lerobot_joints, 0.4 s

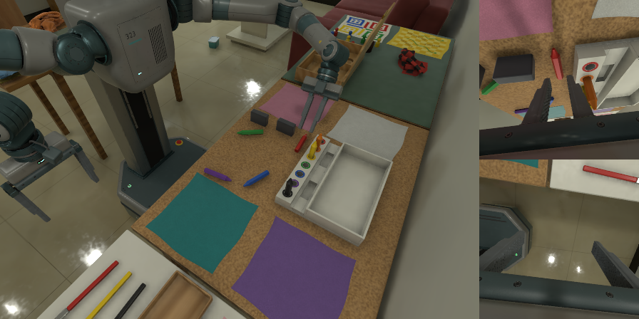R joints 21 118 -28 133 -73 69 -152, 330 -504 140, 0 0 -100, 0 -100 0, 128. L joints 83 42 -86 83 -64 62 -55, 698 145 68, 4 -63 -77, 100 5 1, 30. Torso joints 568. Base. Camera 891 -577 711, -36 55 -76, 83 55 0
{"right_j1.pos": 20.8, "right_j2.pos": 118.0, "right_j3.pos": -27.8, "right_j4.pos": 132.7, "right_j5.pos": -72.9, "right_j6.pos": 69.5, "right_j7.pos": -152.2, "right_grip.pos": 100, "left_j1.pos": 82.8, "left_j2.pos": 42.2, "left_j3.pos": -86.1, "left_j4.pos": 82.8, "left_j5.pos": -64.4, "left_j6.pos": 62.1, "left_j7.pos": -54.9, "left_grip.pos": 23, "t1.pos": 567.9, "forward.pos": 0.0, "left.pos": 0.0, "turn_left.pos": 0.0}

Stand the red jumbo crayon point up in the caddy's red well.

{"right_j1.pos": 20.6, "right_j2.pos": 117.6, "right_j3.pos": -28.2, "right_j4.pos": 132.9, "right_j5.pos": -73.7, "right_j6.pos": 69.0, "right_j7.pos": -151.8, "right_grip.pos": 100, "left_j1.pos": 78.4, "left_j2.pos": 41.1, "left_j3.pos": -87.2, "left_j4.pos": 80.9, "left_j5.pos": -65.2, "left_j6.pos": 58.4, "left_j7.pos": -57.3, "left_grip.pos": 23, "t1.pos": 572.9, "forward.pos": 0.0, "left.pos": -0.1, "turn_left.pos": 0.0}
